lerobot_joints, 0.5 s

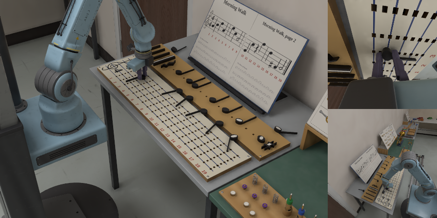R joints -20 33 -9 126 6 27 65, 454 86 15, -1 0 -100, -95 -32 1, 20. Torso joints 434. Base. Camera -312 -1283 1038, 42 67 -61, 84 -54 -1
{"j1.pos": -19.9, "j2.pos": 32.5, "j3.pos": -9.4, "j4.pos": 125.6, "j5.pos": 5.5, "j6.pos": 27.2, "j7.pos": 64.6, "grip.pos": 28, "t1.pos": 434.3, "forward.pos": 0.0, "left.pos": 0.0, "turn_left.pos": 0.0}

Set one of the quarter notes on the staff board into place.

{"j1.pos": -19.9, "j2.pos": 32.5, "j3.pos": -9.4, "j4.pos": 125.7, "j5.pos": 5.5, "j6.pos": 27.2, "j7.pos": 64.6, "grip.pos": 49, "t1.pos": 434.2, "forward.pos": 0.0, "left.pos": 0.2, "turn_left.pos": 0.0}
